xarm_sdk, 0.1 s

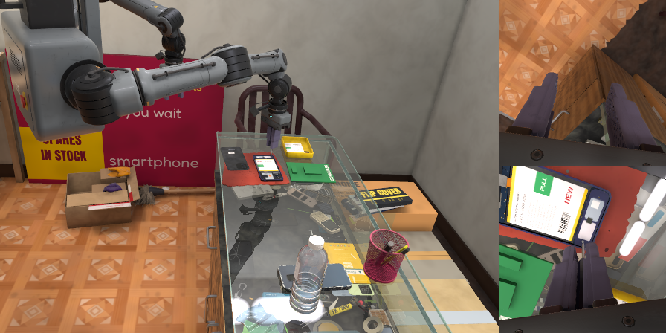R 638 -180 1024, 0 0 -100, -8 100 0, 9. L 474 253 1061, 0 -1 -100, 100 0 0, 50. Base. Camera -258 -1244 1723, 52 69 -50, 82 -56 9
right.set_servo_cartesian([638.2, -179.9, 1023.7, 179.9, 0.1, -175.3])
right.set_gripper_position(81)
left.set_servo_cartesian([474.3, 252.6, 1061.4, 180.0, 0.4, 90.1])
left.set_gripper_position(453)
base.move(0.0, 0.0, 0.0)

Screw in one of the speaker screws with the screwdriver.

right.set_servo_cartesian([638.6, -180.8, 1024.7, 179.9, 0.1, -146.3])
right.set_gripper_position(0)
left.set_servo_cartesian([474.2, 252.6, 1061.3, 180.0, 0.4, 90.1])
base.move(-0.1, 0.0, 0.0)
